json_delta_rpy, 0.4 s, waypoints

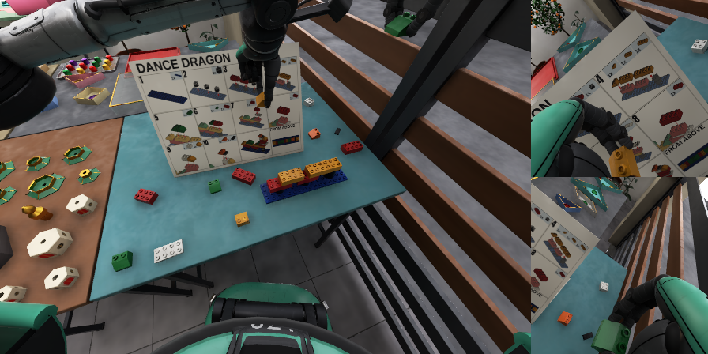R 545 -201 1132, 0 0 -100, 94 34 0, 26, tips 15 25 124, 24 66 125, 6 66 125, -10 43 56, -22 42 51. L 557 26 992, 0 0 -100, -97 -24 0, 26, tips 14 -24 125, 25 -64 126, 6 -65 125, -10 -42 56, -22 -42 51. Base. Head 3 44. Camera 163 4 1224, 57 4 -82, 5 -100 -1

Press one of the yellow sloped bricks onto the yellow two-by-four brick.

{"right": {"position": {"x": 0.2, "y": 0.1, "z": -0.1}, "grip": 0.11, "thumb": {"thumb_x": 2.5, "thumb_y": 28.1, "thumb_z": -9.1}, "index": {"index_x": -1.8, "index_y": -14.7, "index_z": -4.2}, "middle": {"middle_x": -0.3, "middle_y": -13.0, "middle_z": -5.1}, "ring": {"ring_x": -0.1, "ring_y": 0.3, "ring_z": -0.1}, "little": {"little_x": 0.8, "little_y": -0.8, "little_z": 0.7}}, "left": {"position": {"x": 0.4, "y": -26.5, "z": -37.7}, "rotation": {"roll": -0.1, "pitch": 0.0, "yaw": 0.5}, "grip": 0.12, "thumb": {"thumb_x": 5.0, "thumb_y": -30.0, "thumb_z": -10.0}, "index": {"index_x": -3.0, "index_y": 16.5, "index_z": -5.9}, "middle": {"middle_x": 0.2, "middle_y": 12.9, "middle_z": -5.8}, "ring": {"ring_x": -0.2, "ring_y": -0.2, "ring_z": -0.2}, "little": {"little_x": 0.4, "little_y": 0.0, "little_z": -0.1}}, "base": {"forward": -0.1, "left": 0.0, "turn_left": 0.0}}
